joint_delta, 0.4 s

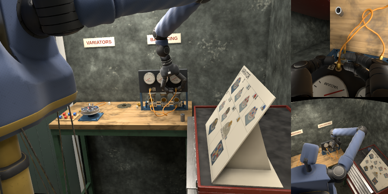R joints 101 37 -123 98 -65 -12 39, 841 -308 139, 23 -17 -96, -33 91 -24, 23, tips 0 -23 159, 15 22 160, -15 22 160. Torso joints 866. Base. Camera -548 -873 579, 83 47 -30, 47 -88 -7

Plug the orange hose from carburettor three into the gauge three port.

R500501500501500500500490t500505500i500495500m500495500 B500500500
